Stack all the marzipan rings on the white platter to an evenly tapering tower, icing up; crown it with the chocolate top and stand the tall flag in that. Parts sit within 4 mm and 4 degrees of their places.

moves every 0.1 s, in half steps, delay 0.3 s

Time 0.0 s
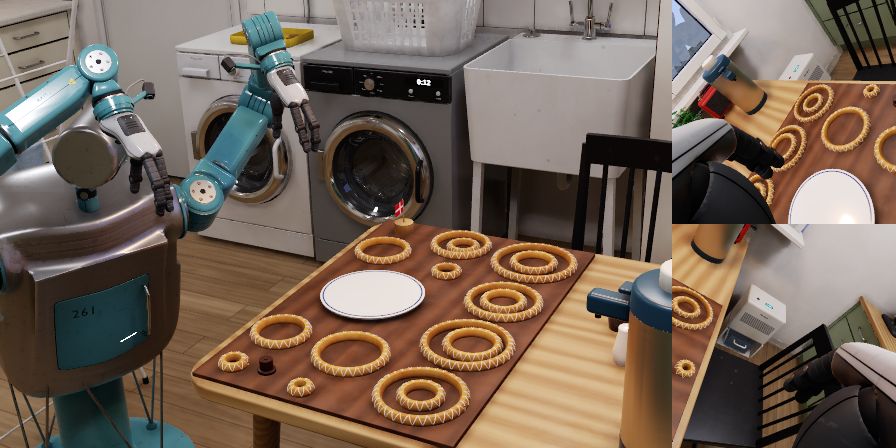C523 R418634612500600500558500418096t515488623i521606624m504606625e348618596 L473638693500600500442500582096t515512623i521394624m504394625e454639765

hold
R499494502 L499496502
R498482503e511498498 L498484503e506488502
R496468505498500499500e517492498 L496470505498500499500e509474504
R498456506e512480504 L496456505e505460506
R498448503e508470513 L498448503e500450503
R500450500e501466516 L500450500e498448503
R500458500e498466513 L500458500e498452506
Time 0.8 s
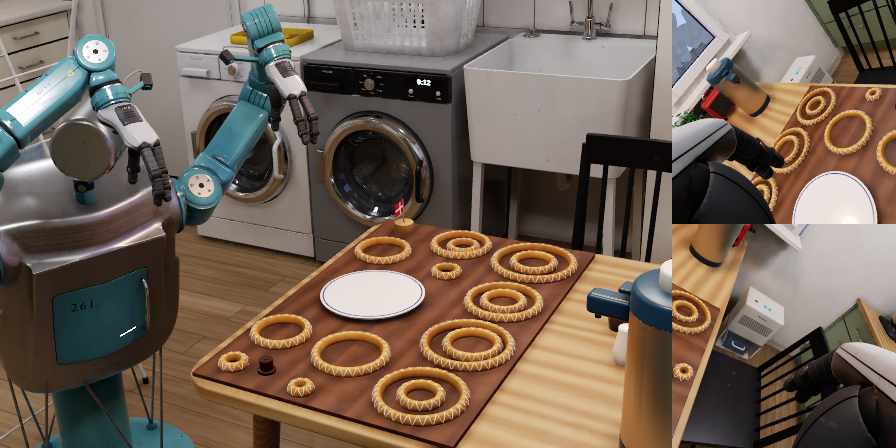C523 R417627613501600499558499418096t515488623i521606624m504606625e350615597 L472632694501600499442501582096t515512623i521394624m504394625e454634766

R500460500e496466512 L500460500e497454508
R500460500e497466510 L500460500e497454508
R500458500e499466512 L500458500e498452506
R500460500e497466510 L501458498e498452506
R501462498e497466510 L501460498e498452506
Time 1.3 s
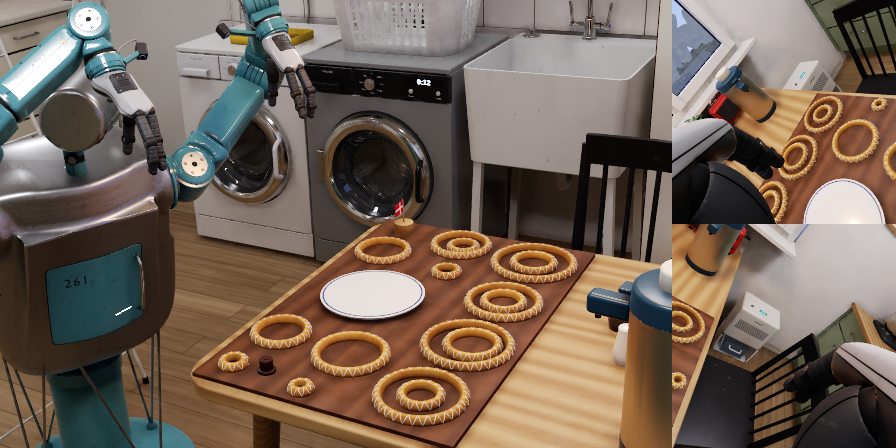C523 R417615613500600500558499418096t515488623i521606624m504606625e350606601 L472620694500600499442501582096t515512623i521394624m504394625e453620767

R502462497e499466512 L501460498e498452506
R502460497e499466512 L502460497e499452504
R502466497e498468509 L502466497e502456504
R504478495500500500500e498474503 L504476495e504464505
R504492495 L504490495502500501500e506482502
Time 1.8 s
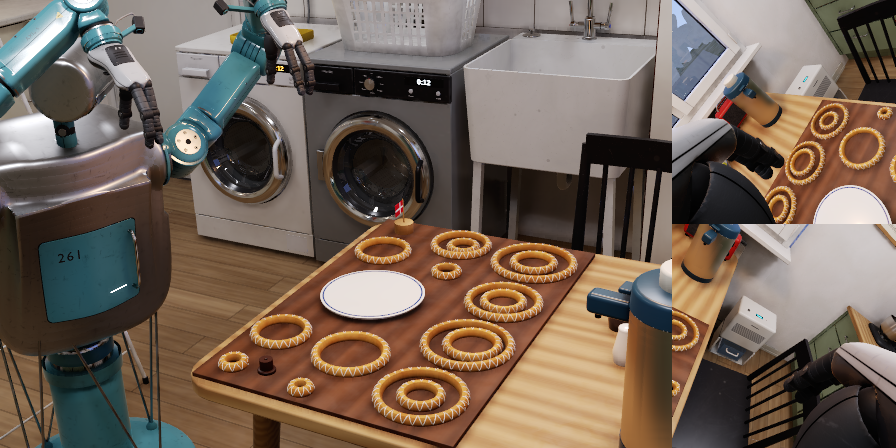C523 R417604613500600500558499418096t515488623i521606624m504606625e350596604 L472608694500600500442501582096t515512623i521394624m504394625e453607769

L502500497
R500502497502500501500 L501502498
R500498500
hold
hold
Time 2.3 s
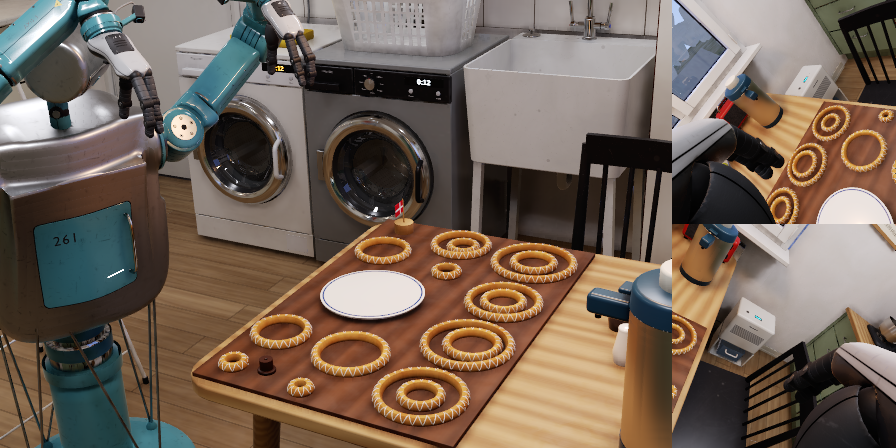C523 R418601612500600500558500418096t515488623i521606624m504606625e349593604 L473606692500600500442499582096t515512623i521394624m504394625e454602769

hold
L501502498
hold
hold
hold
R504520491500498500500t500504501i500497501m500496500e491506488 L498516483500502500500t500497501i500503501m500504500
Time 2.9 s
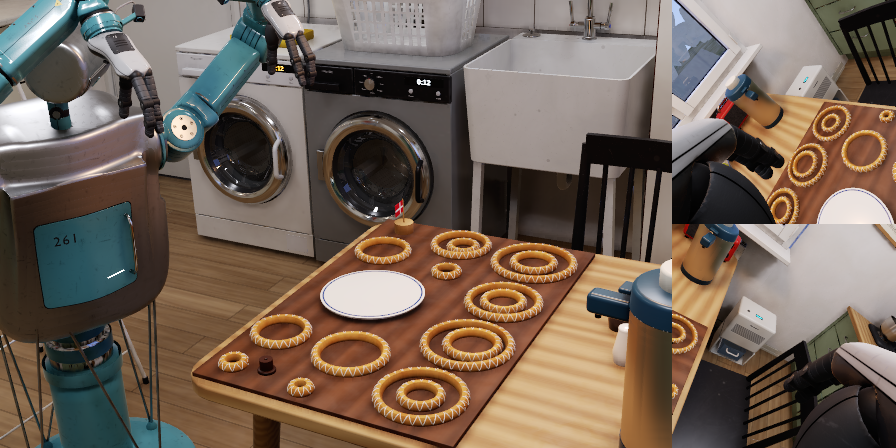C523 R418601612500600500558500418096t515488623i521606624m504606625e349593604 L473606693500600500442500582096t515512623i521394624m504394625e454602769

R510540480498494499500t500509501i500491501m500491500e484514475 L497536465500506500500t500491501i500509501m500509500
R513556470500482497500t500511501i500489501m500488500e471518463 L496554449500518500500t500488501i500511501m500512500
R513562470501470498500t500513500i500488500m500488500e461520458 L495562441499530502500t500488500i500512500m500512500
R515566471501464498500t500512500i500489500m500488500e463528457 L494566438497538500500t500489500i500511500m500512500
R513566472500462497500t500512500i500489500m500488500e471540455 L494566438497538500500t500488500i500511500m500512500
R513568472500462497500t500513500i500489500m500488500 L494566438496538502500t500486500i500511500m500512500
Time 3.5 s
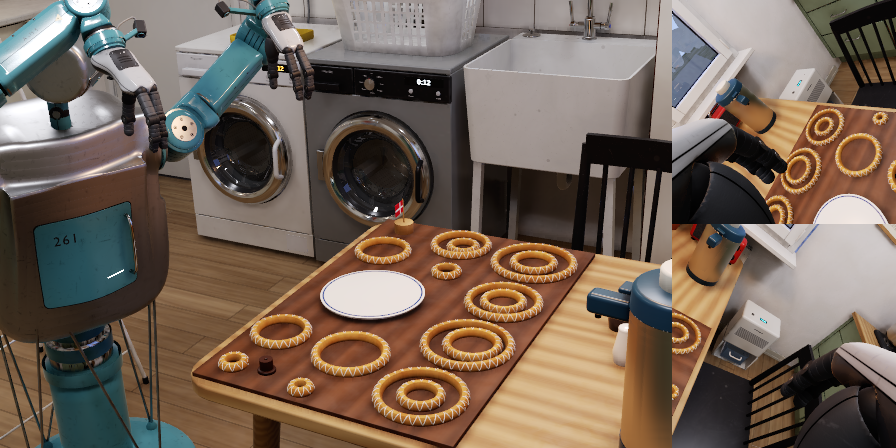C523 R420610607501600500565499424083t515498624i521595626m504596625e344597597 L473615684500600501450499587082t515502625i521405626m504404625e459605766

R512568471500464497500t500513500i500489500m500488500 L494566438496536502500t500488500i500511500m500512500
R512568474500464497500t500511500i500488500m500488500 L494568438497536500500t500489500i500512500m500512500
R513568477500464497500t500509500i500488500m500488500 L494566438497538500500t500491500i500512500m500512500
R510570477501464498500t500509500i500488500m500488500 L494566438497538500500t500491500i500512500m500512500
R510570477501464498500t500509500i500494500m500495500 L496568439496536499500t500490500i500506500m500505500
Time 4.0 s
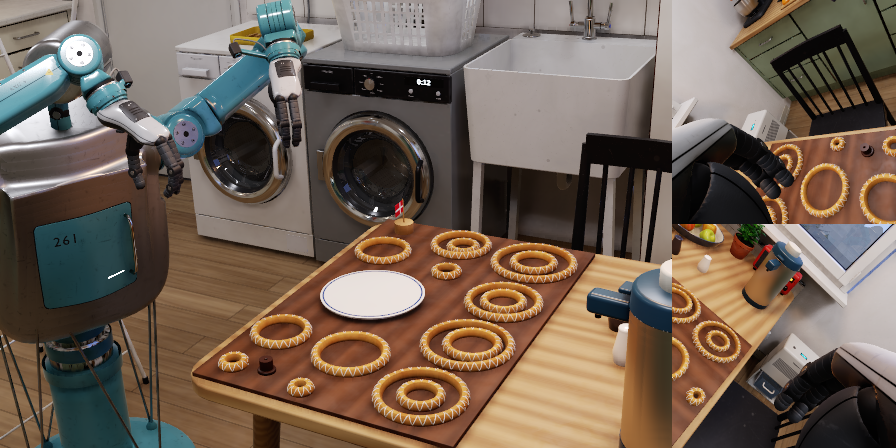C523 R424629600502600500587498451046t515517624i521578626m504578625e338611586 L471633667499600499483501599047t515484624i521422626m504422625e468610759

R509570479500464497500t500503500i500495500m500495500 L496568439496536499500t500497500i500505500m500504500
R509570482500462497500t500504500m500498500 L494566438496538502500t500496500m500502500
R509570482500462497500t500503499i500495499m500497499 L494566438496538502500t500498499i500504499
R509572482500464497500t500502500i500499500m500499500 L496568439497538500500t500492498i500506498m500504499
R508572483498464499500 L496568439497536500500t500499500i500501500m500501500
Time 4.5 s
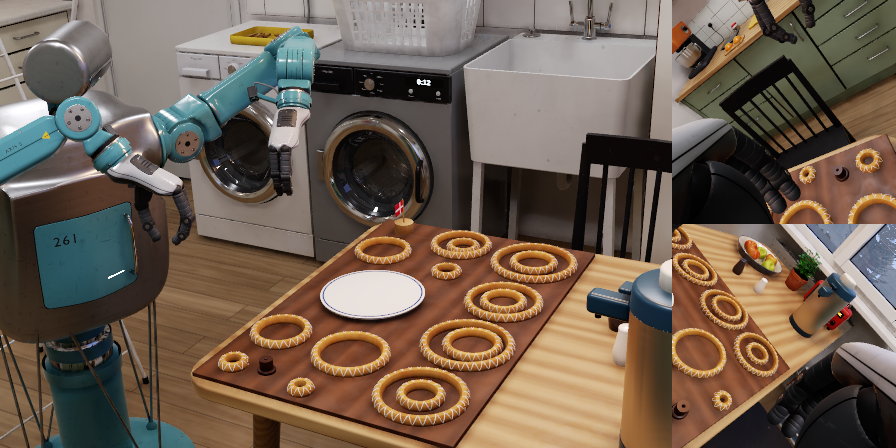C523 R427648594504600501599496483023t515528625i521565626m504565626e335627579 L470651651498600497518503598023t515473625i521435626m504435625e475608745

R507572485498464499500 L494568438497536500500i500498501
R507572488501464498500i500501500 L494570438497538500500t500502501
R506572489501464498500 L494570438496538499500i500498500m500499500
R504574491500462497500 L495570441494536501500
R503574492500462497500 L495568444497536500500
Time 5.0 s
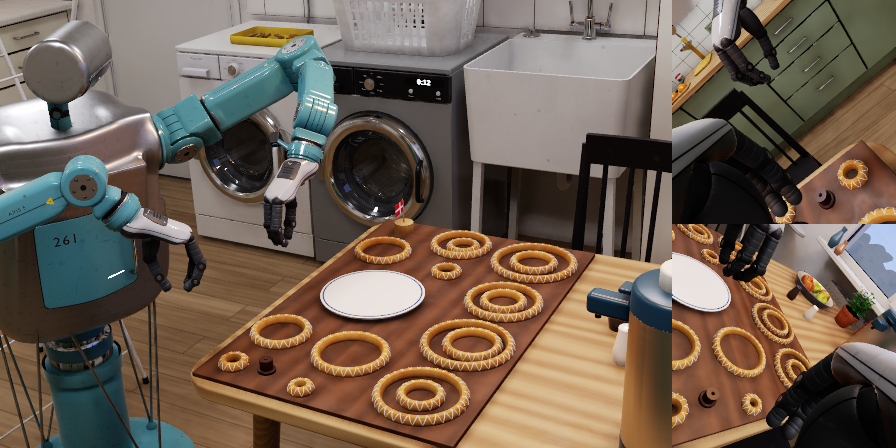C523 R429667590505600502598494518019t515530625i521563626m504564625e335642578 L469670634496600497551505586017t515470624i521438625m504437625e481612722

R502574494498464499500 L497568445497536500500
R502570494498466499500e519532512 L496566449497532500500
R501560498498474499500e514524511 L496554462497522500500
R500546500498484499500 L497540475498514499500
R500524500 L497522488498506499500
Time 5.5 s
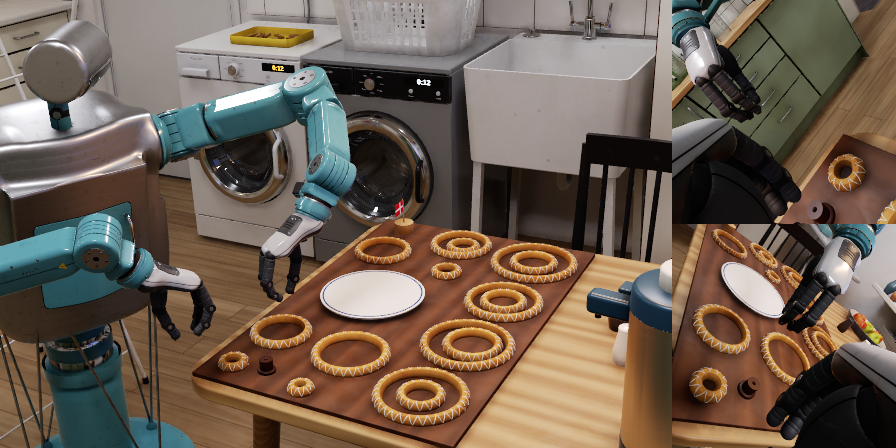C523 R430687588506600504587493550019t515529625i521564626m504563625e339654580 L468688618494600496577507564019t515470624i521436625m504436625e482625699

hold
R500500500
R500500500 L502500501
hold
B502504502
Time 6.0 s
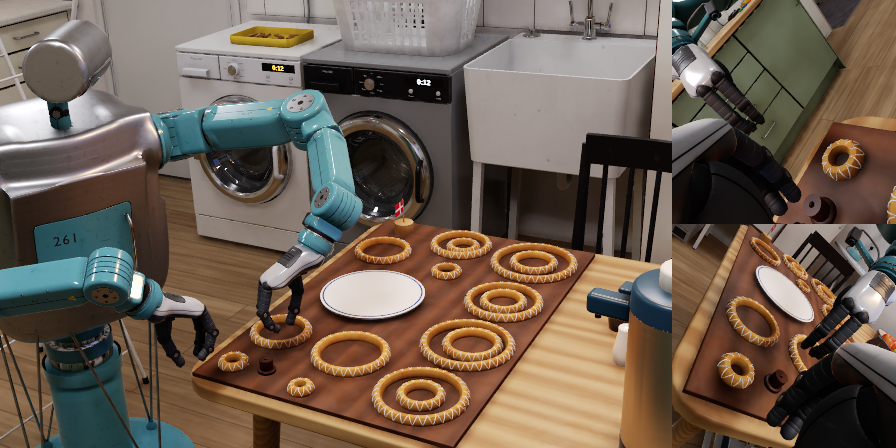C523 R430695588506600504581492558019t515529625i521564626m504563625e340657581 L467695614494600496582508557019t515470624i521436625m504436625e481629693

B504512507
B507521512
B510529517
B513536521
B515543525
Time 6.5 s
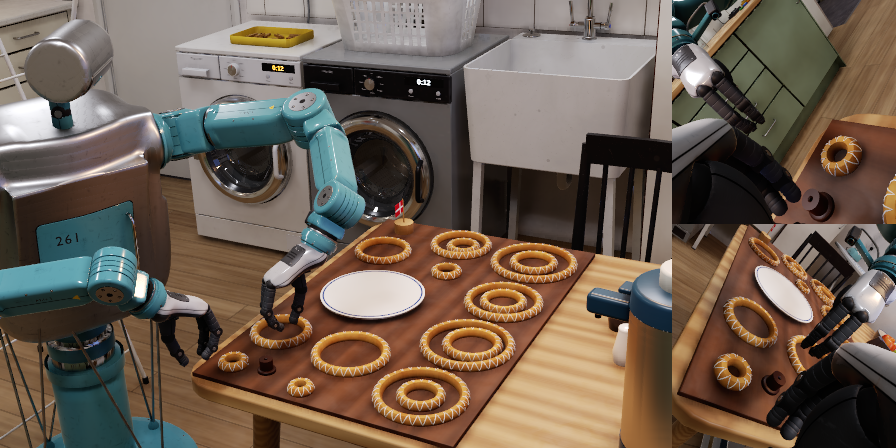C523 R435695590507600504580492559019t515529625i521564626m504563625e347657583 L472695616494600496581507558019t515470624i521436625m504436625e487629698

B517549528
B519554531
B520558533
B521561535
B521563537
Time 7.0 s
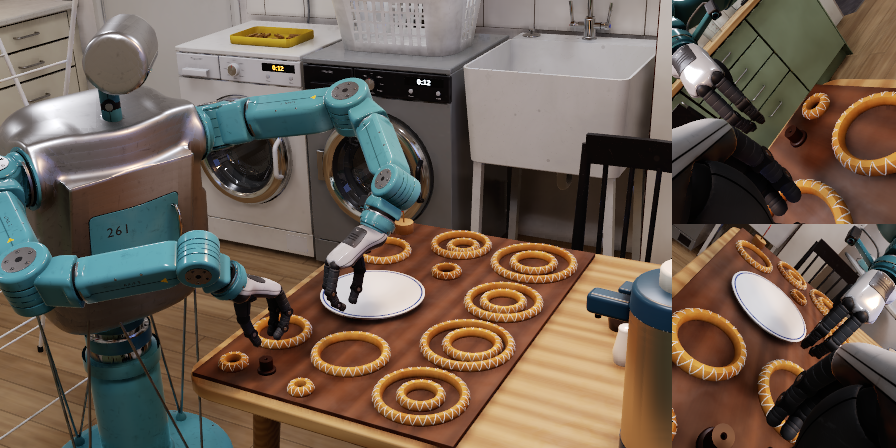C523 R469695606506600505574493566019t515529625i521564626m504563625e385657591 L503695636494600495575507565019t515470624i521436625m504436625e512629720

B521564537
B522564537
B522563536
B520561535
B519557533
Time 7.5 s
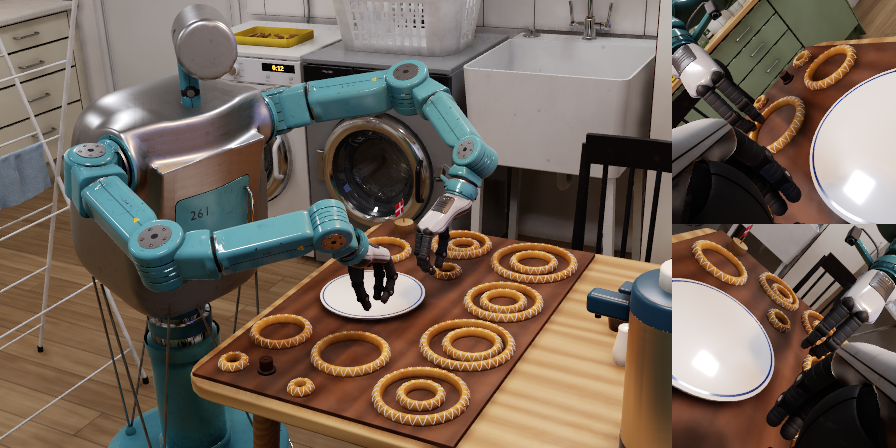C523 R517695636505600505564493576019t515529625i521564626m504563625e436657610 L547696670495600494566508575019t515470624i521436625m504436625e544629755

B518552531
B516547527
B514541523
B512534520
B510526516
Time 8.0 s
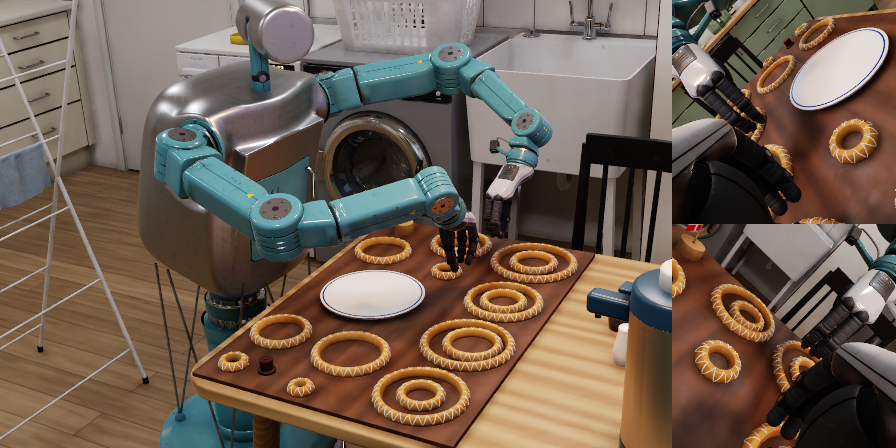C523 R557695669504600506554493584019t515529625i521564626m504563625e479657632 L582696707496600494555508583019t515470624i521436625m504436625e568629789

B507518511
B504510505
hold
hold
hold
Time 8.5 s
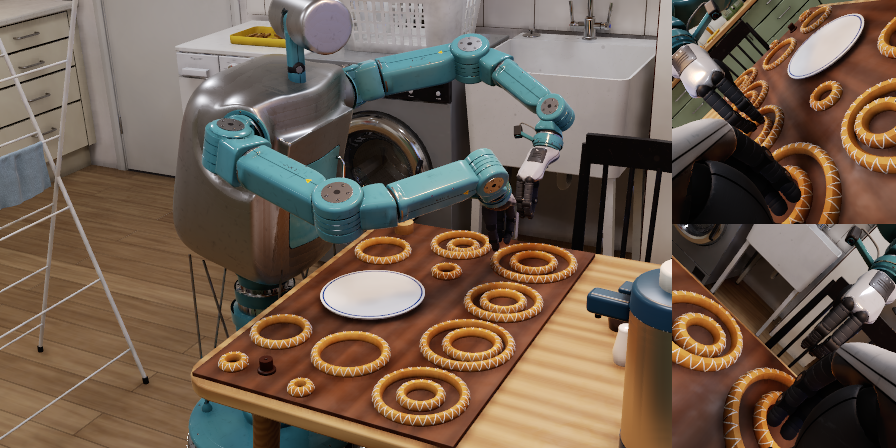C523 R575695687504600506549493587019t515529625i521564626m504563625e496657643 L597696726496600493550508586019t515470624i521436625m504436625e576629805

hold
hold
hold
B500499500
B500491500
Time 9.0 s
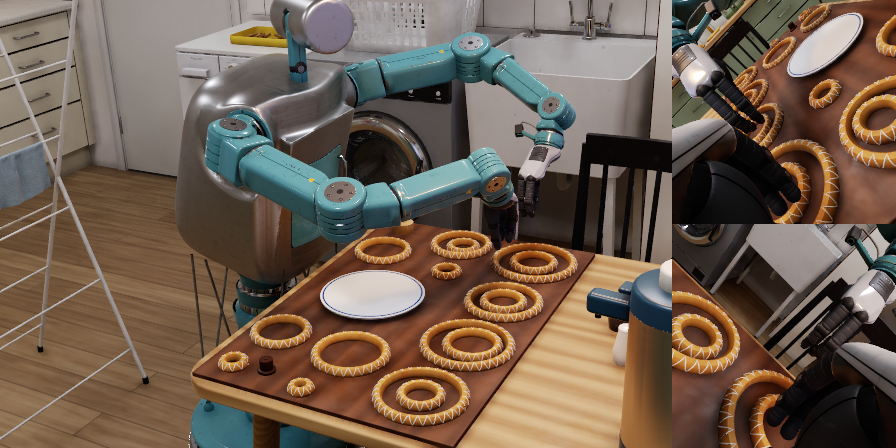C523 R575695687504600506549493587019t515529625i521564626m504563625e496657643 L597696726496600493550508586019t515470624i521436625m504436625e576629804

B501478500
B502465499
B503461499
B502469500
B501484500
hold
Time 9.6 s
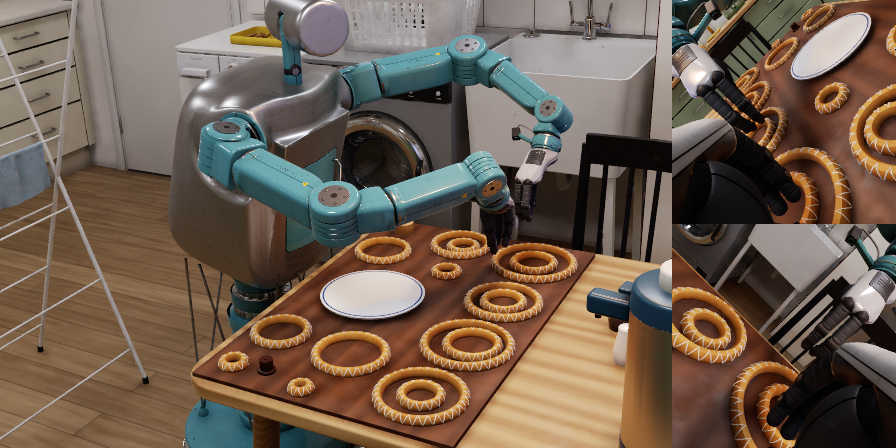C523 R570695677504600506549493587019t515529625i521564626m504563625e490657631 L592696716496600493550508586019t515470624i521436625m504436625e571629792

hold
hold
hold
hold
hold
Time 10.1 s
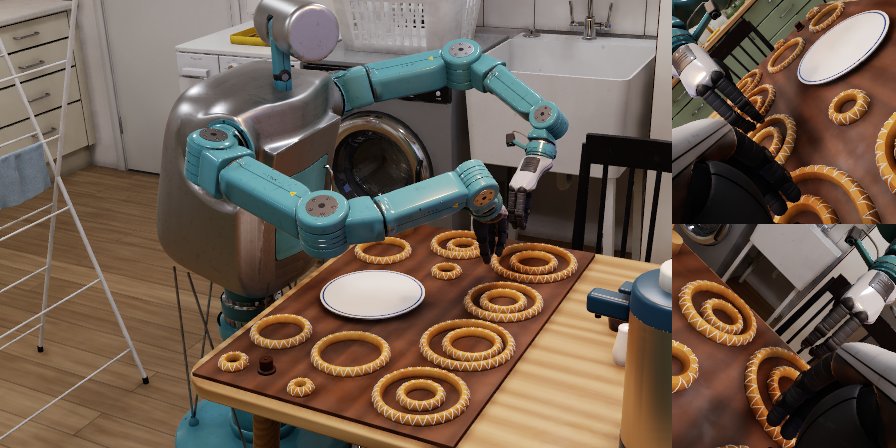C523 R567695671504600506549493587019t515529625i521564626m504563625e488657628 L590696710496600493550508586019t515470624i521436625m504436625e569629789

B499503499
B498513496
B496524493
B494529492
B495522494
hold
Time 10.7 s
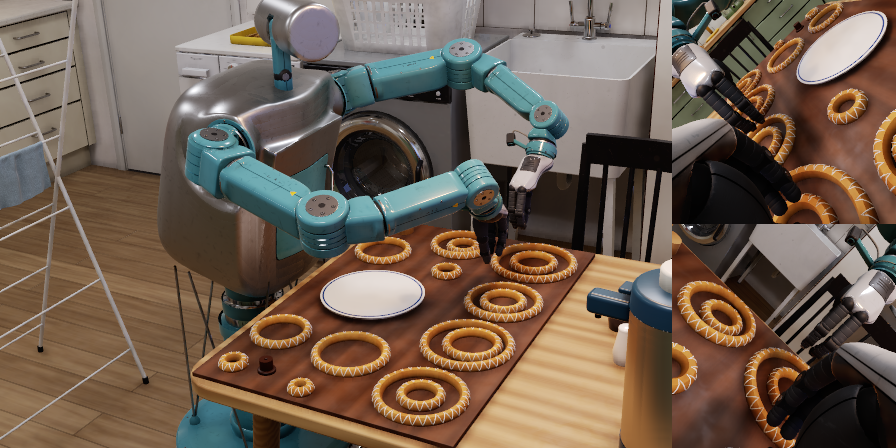C523 R568695673504600506550492586019t515529625i521564626m504563625e488657632 L590695712496600494551507586019t515470624i521436625m504436625e571629792

hold
hold
hold
hold
hold
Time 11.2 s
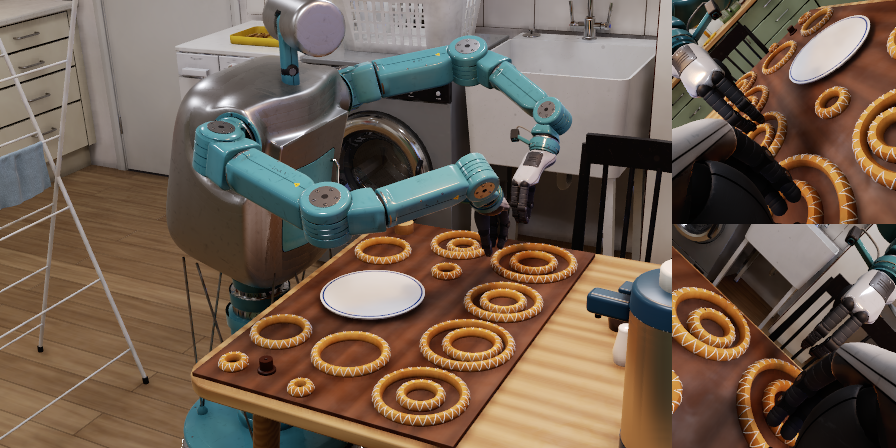C523 R569695679504600506551493586019t515529625i521564626m504563625e489657637 L592696717496600494552507585019t515470624i521436625m504436625e573629796

hold
B502495500
B504488500
B505485500
hold
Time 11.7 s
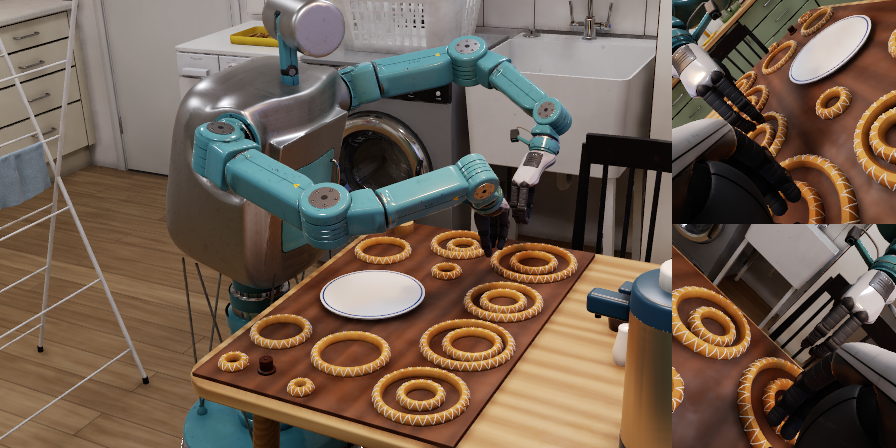C523 R569695679504600506551493586019t515529625i521564626m504563625e489657636 L592696717496600493552508585019t515470624i521436625m504436625e573629796

hold
hold
hold
hold
hold
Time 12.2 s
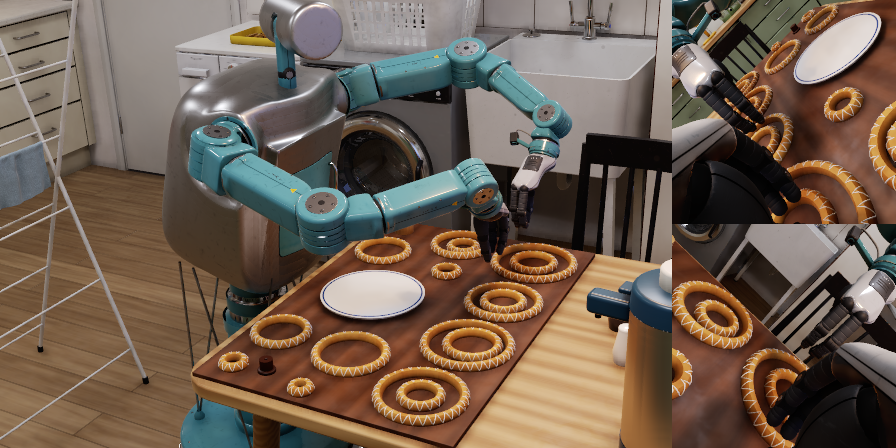C523 R568695674504600506551493586019t515529625i521564626m504563625e488657632 L591696713496600494552508585019t515470624i521436625m504436625e572629792

hold
L488490519
L475478539500496500500
L463466562501490498500
L453460575504482498500
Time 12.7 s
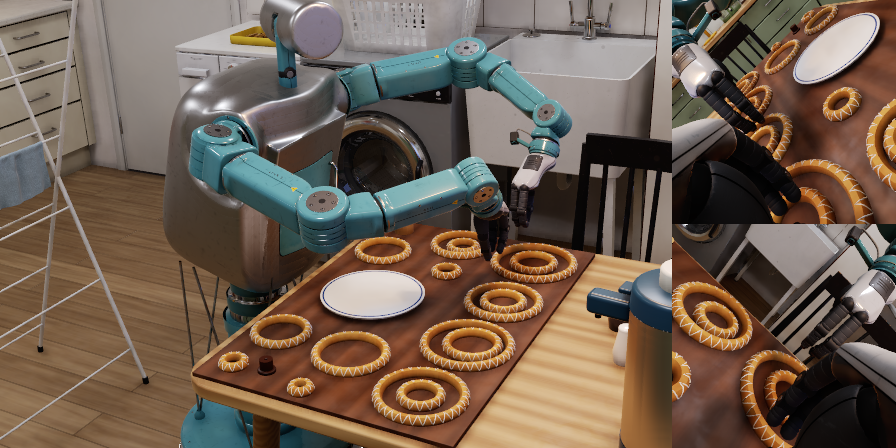C523 R568695674504600506551493586019t515529625i521564626m504563625e488657632 L591695713496600494552508585019t515470624i521436625m504436625e572629794

L448454581506480499500
L446454584506478499500
L446454584506478499500
L447454583504480501500
L452458576504482501500
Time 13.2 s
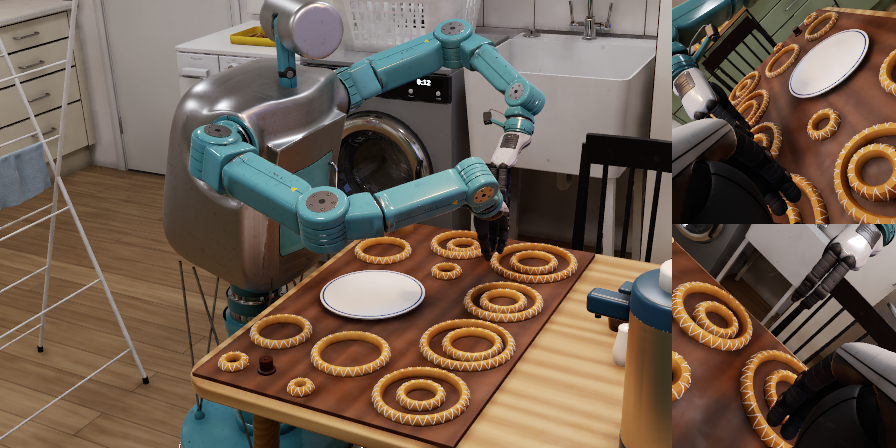C523 R568695674504600506551492586019t515529625i521564626m504563625e488657632 L579685732499600496541504591019t515470624i521436625m504436625e563620820

L458464569506482499500
L466472555506488499500
L477480540504494501500
L489490522
hold
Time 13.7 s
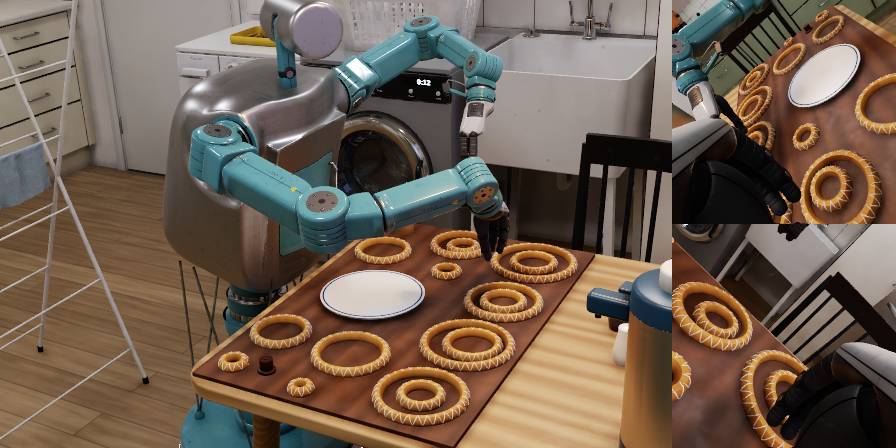C523 R568695674504600506551493586019t515529625i521564626m504563625e488657632 L566674751501600498523501597019t515470624i521436625m504436625e548627842

hold
hold
L502500501
L503500502500498500500
L505500504
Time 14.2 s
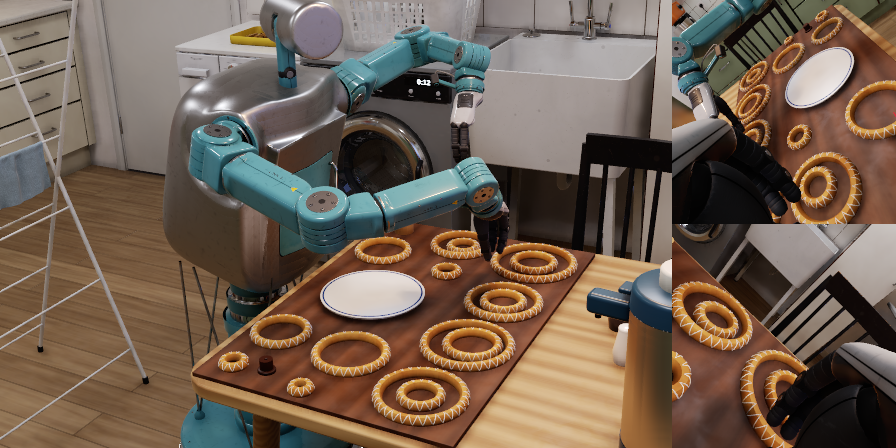C523 R568695674504600506551493586019t515529625i521564626m504563625e488657632 L564672755500600500522500598019t515470624i521436625m504436625e546629844

L505500506499498502500
L508500509497496500500e491508508
L512500511497494500500e489508512
L513500512497494500500e490512510
L513502512498494503500e491514508
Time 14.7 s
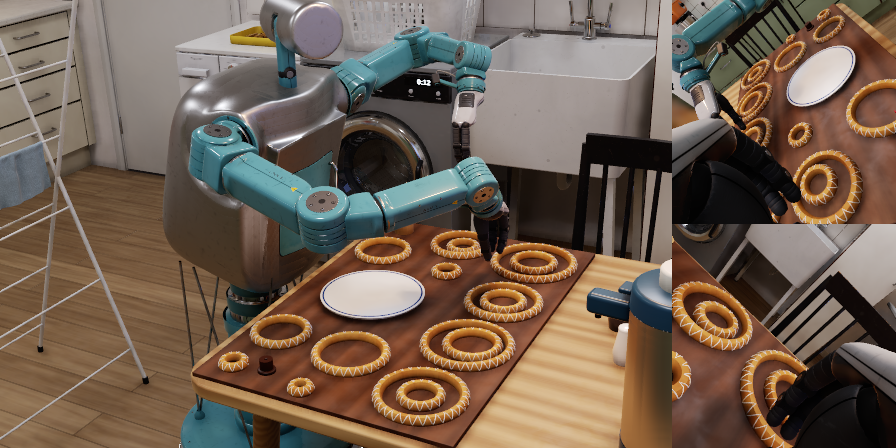C523 R568695674504600506551493586019t515529625i521564626m504563625e488657632 L565672756500600499520501598019t515470624i521436625m504436625e545631846

L513502512496494502500e490518507
L513502512496494502500e491522508
L512502511495494504500e495528506
L512506507494496505500
L510506503492498504500e498528503
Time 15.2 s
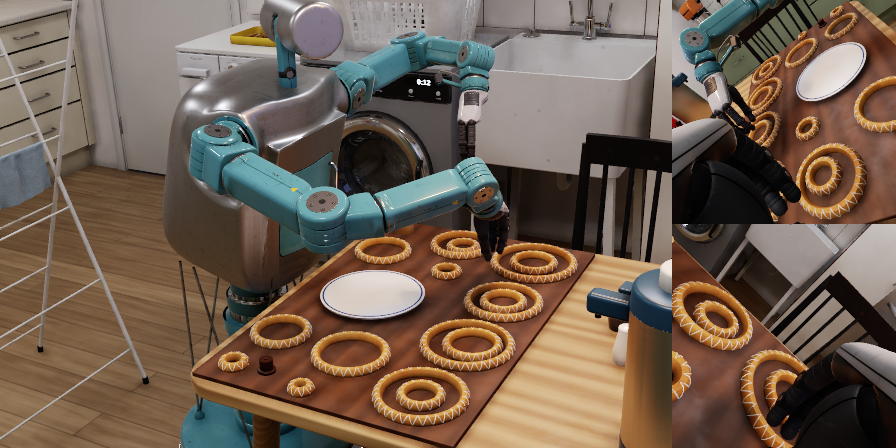C523 R568695674504600506551493586019t515529625i521564626m504563625e488657632 L568673760499600496515504599019t515470624i521436625m504436625e543636848

L508506499492500504500e500514500
Re500502500 L506506492494502505500e508536493
L505508486495504504500e515544487
L503508477493508502500e523552477
L500508470494512505500e528540473
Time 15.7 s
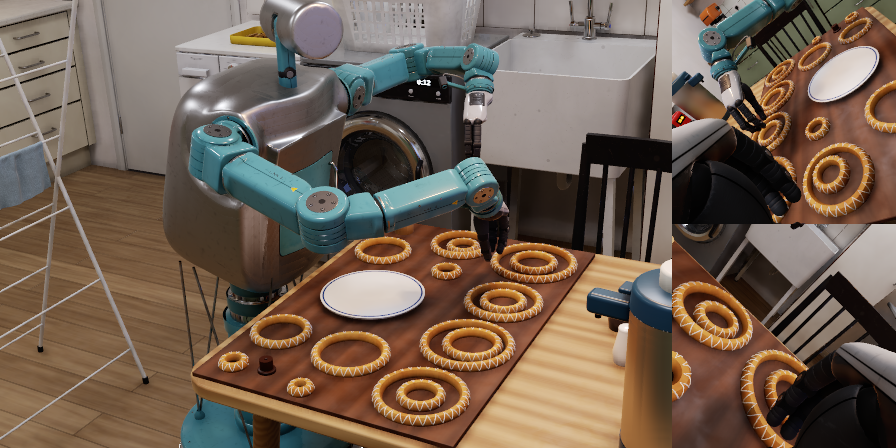C523 R568695674504600506551493586019t515529625i521564626m504563625e488657632 L571674761495599489512511599019t515470624i521436625m504436625e542642849

L499504469495512504500e527522475
L499502469497512500500e527520471
L497500468500514500500e529514469
L494500468501514498500e530506467
L495500466502514497500e530500467
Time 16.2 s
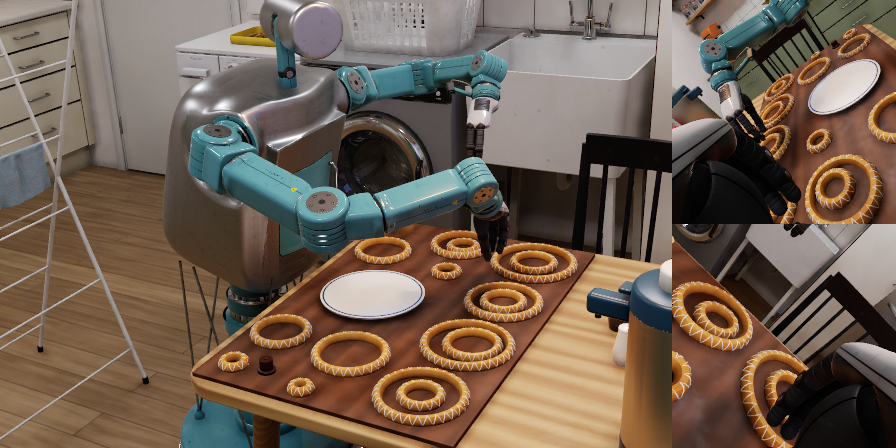C523 R568695674504600506551493586019t515529625i521564626m504563625e488657632 L571676754491598485520517597019t515470624i521436625m504436625e549651842

L495498466502514497500e529496465
L495496471504516495500e527488468
L495496474505514494500e525484471
L498496476508512493500e524484468
L497496480508512493500e521482473
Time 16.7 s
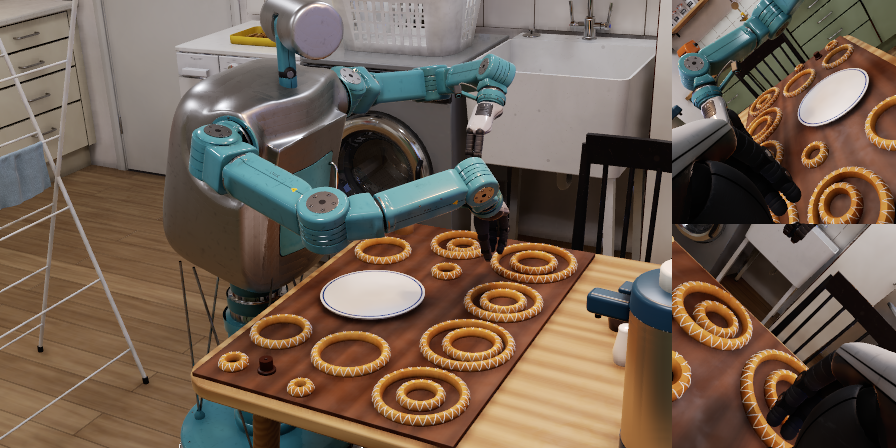C523 R568695674504600506551493586019t515529625i521564626m504563625e488657632 L570675745491599488533514593019t515470624i521436625m504436625e557651833

L498494483506510492500e516480479
L500494487506508492500e513480480
L500496490506508495500e512482481
L499496492505506496500e509484484
L500498493504504495500
